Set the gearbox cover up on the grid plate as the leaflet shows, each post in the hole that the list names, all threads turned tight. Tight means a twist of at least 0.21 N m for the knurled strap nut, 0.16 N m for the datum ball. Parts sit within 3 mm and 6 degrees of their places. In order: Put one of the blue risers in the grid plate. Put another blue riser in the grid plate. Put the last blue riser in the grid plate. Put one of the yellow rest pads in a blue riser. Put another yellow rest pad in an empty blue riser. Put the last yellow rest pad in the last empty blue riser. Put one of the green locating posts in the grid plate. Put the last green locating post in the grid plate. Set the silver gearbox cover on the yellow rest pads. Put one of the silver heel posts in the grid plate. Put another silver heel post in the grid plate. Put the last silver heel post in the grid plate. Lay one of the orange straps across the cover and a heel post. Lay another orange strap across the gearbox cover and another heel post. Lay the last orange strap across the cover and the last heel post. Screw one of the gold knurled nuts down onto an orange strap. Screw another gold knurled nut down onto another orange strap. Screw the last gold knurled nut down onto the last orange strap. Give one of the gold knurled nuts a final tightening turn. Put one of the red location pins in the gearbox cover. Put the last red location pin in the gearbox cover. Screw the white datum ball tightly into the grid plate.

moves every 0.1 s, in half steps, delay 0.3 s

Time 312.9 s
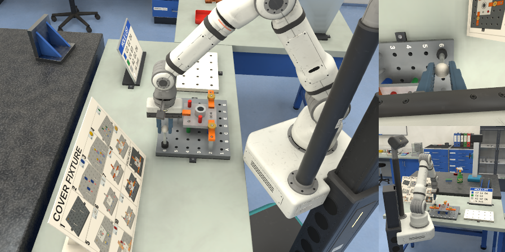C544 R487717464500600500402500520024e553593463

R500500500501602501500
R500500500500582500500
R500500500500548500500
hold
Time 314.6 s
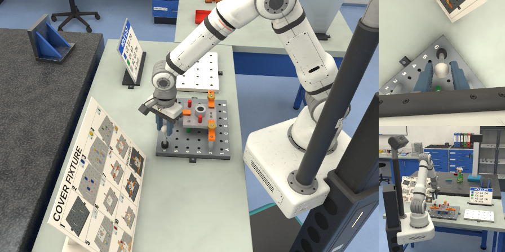C544 R487717464500600500413500549031e553593463

R500500500500378500500
R500500500500378500500
R500498500500378500500
R500498500500378500500
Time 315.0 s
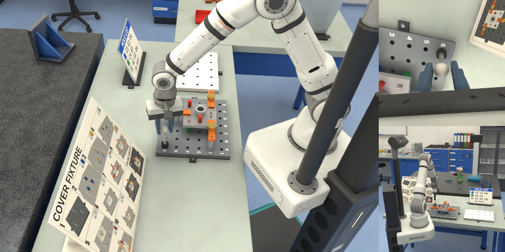C544 R487717464500600500407500462031e553593463

R500500500500378500500
R500500500501380501500
R500500500501380501500
R501500499501378499500
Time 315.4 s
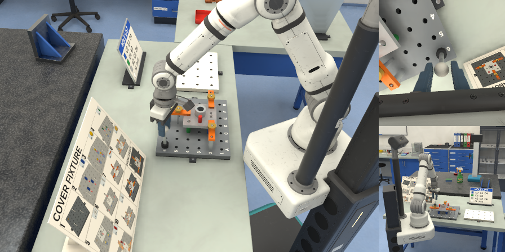C544 R487717464500600500483500401031e553593463

R500500500501378499500
R500500500500378500500
R501500501500378500500
R501500501500378500500
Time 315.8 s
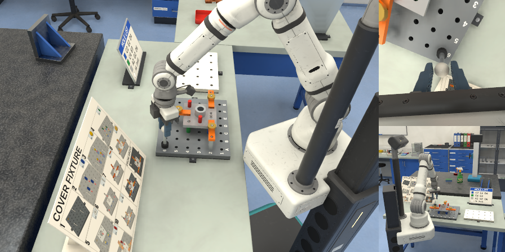C544 R487717464500600500557500418031e553593463

R500500500500378500500
R500498500500378500500
R500498500500382500500
R500500500501398501500
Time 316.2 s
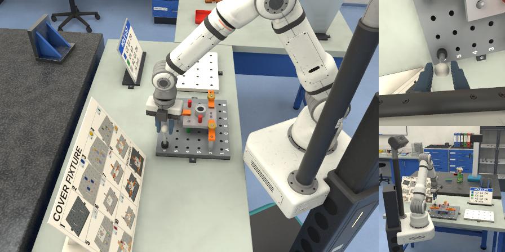C544 R487717464500600500600500505031e553593463

R500500500501420501485
R500500500500454500500
R500500500500492500500
R500500500500530500500
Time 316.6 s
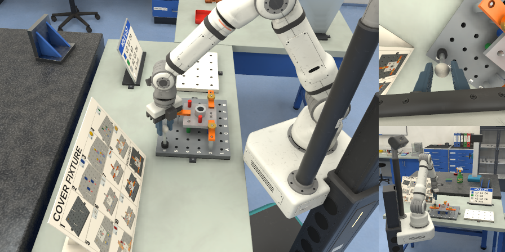C544 R487717464500600500566500575031e554593463

R500500500500560500500
R500500500500590500500
R500500500500610500500
R499500499500620500500
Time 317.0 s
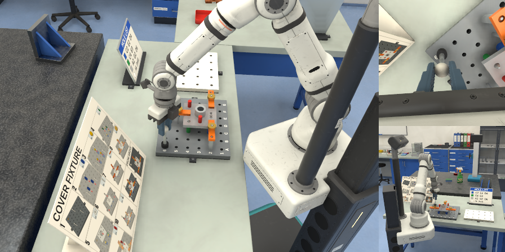C544 R487717464500600500563500578024e554593463

R499500499499622501500
R499500499499622501500
R499500499499622501500
R499500499500622500500
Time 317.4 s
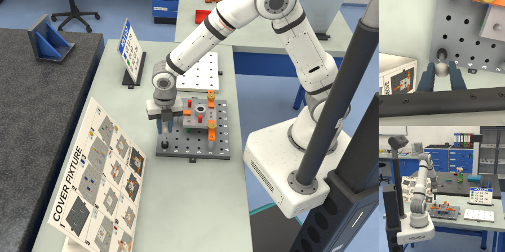C544 R487717464500600501600500502024e553593463

R499500499500622500500
R499500499499622501500
R499500499499622501500
R499500499500622500500
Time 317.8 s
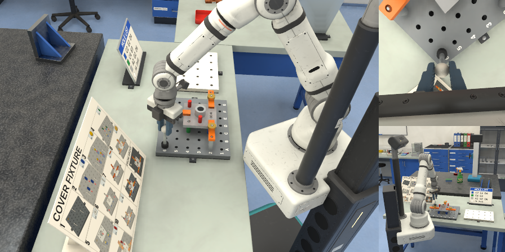C544 R487717464500600500572500431024e553593463

R499500499500622500500
R499500499499622501500
R497500500499622501500
R499500501499622501500
